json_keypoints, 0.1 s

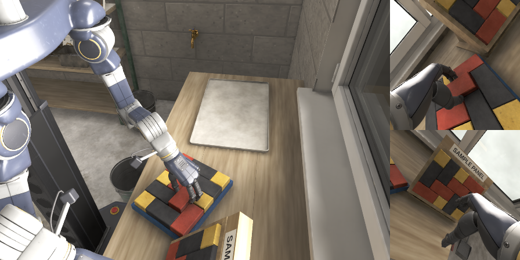R 340 -357 176, 0 0 -100, 100 0 0, 96, tips 15 -12 123, 21 106 124, 4 106 125, -13 107 122, -28 104 102. L 400 -33 63, 0 -1 -100, -91 41 0, 43, tips 16 -19 124, 24 -77 125, 7 -77 125, -10 -42 56, -22 -42 51. Base. Camera 572 -522 775, -19 73 -66, 98 21 -4
{"right": {"points": [340.2, -357.5, 295.6, 281.9, -357.3, 175.7, 397.9, -357.4, 175.5], "thumb": [14.9, -12.0, 123.1], "index": [21.1, 105.6, 124.2], "middle": [3.9, 106.3, 125.3], "ring": [-12.6, 106.7, 121.6], "little": [-28.2, 104.3, 102.2]}, "left": {"points": [400.8, -31.8, 183.4, 371.8, -19.7, 63.4, 428.9, -45.5, 63.3], "thumb": [15.7, -19.1, 124.4], "index": [23.6, -76.7, 125.2], "middle": [6.8, -76.9, 125.0], "ring": [-10.5, -42.0, 55.9], "little": [-21.9, -41.5, 50.9]}, "base": [0.0, 0.0, 0.000]}

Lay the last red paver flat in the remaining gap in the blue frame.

{"right": {"points": [340.2, -357.5, 295.5, 282.1, -357.4, 175.5, 398.1, -357.4, 175.4]}, "left": {"points": [400.9, -32.3, 180.9, 378.1, -23.2, 61.0, 422.1, -43.0, 60.9], "thumb": [15.7, -30.6, 121.4], "index": [23.1, -70.2, 124.2], "middle": [6.3, -70.4, 123.5], "ring": [-10.7, -42.3, 55.7], "little": [-21.2, -40.8, 51.6]}}
